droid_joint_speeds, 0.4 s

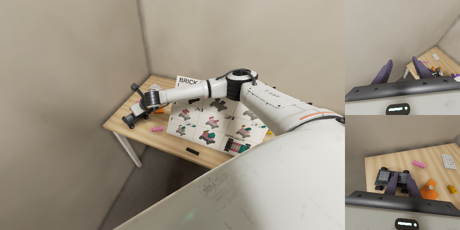R joints 75 28 -96 90 -143 51 64, 637 -66 61, 65 21 -73, 31 -95 0, 30. L joints -16 137 59 116 -79 74 81, 477 201 493, 74 4 -67, 21 -96 17, 72. Torso joints 375. Base. Head -27 49. Camera 139 -35 541, 59 -30 -75, -45 -89 0

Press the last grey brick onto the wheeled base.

[-0.02, -0.03, -0.01, -0.06, 0.03, -0.02, -0.03, 1.00, -0.01, 0.00, 0.00, 0.00, 0.00, 0.00, 0.00, 0.44, 0.000, 0.000, 0.000, 0.000, 0.00, 0.00]
